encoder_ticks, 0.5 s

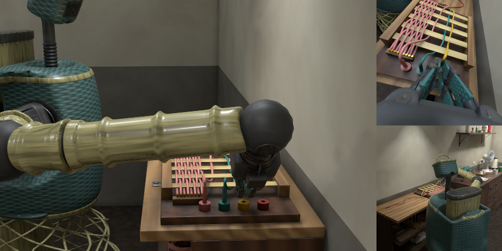R joints 112 58 76 68 -35 -104 -92, 775 -456 77, -24 67 -70, 94 34 0, 8. Torso joints 367. Base. Camera 925 -1334 432, -28 92 -26, 96 29 0
3317,2711,2908,2818,1649,869,997,8,367,0,0,2048

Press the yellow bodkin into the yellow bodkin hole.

3309,2708,2902,2796,1645,862,976,0,366,0,0,2048
